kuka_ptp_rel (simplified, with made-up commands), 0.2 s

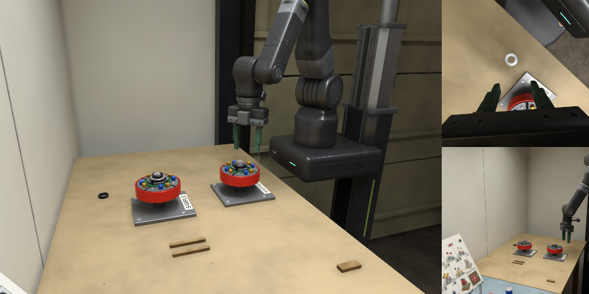R joints -25 25 125 0 29 -20, 336 59 106, 0 1 -100, -71 71 0, 56. Torso joints 477. Base. Camera 691 882 395, -30 -90 -31, -95 31 1

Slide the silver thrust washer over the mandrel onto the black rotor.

PTP_REL {A1 2.47, A2 5.42, A3 3.31, A4 -0.20, A5 -8.62, A6 0.71}
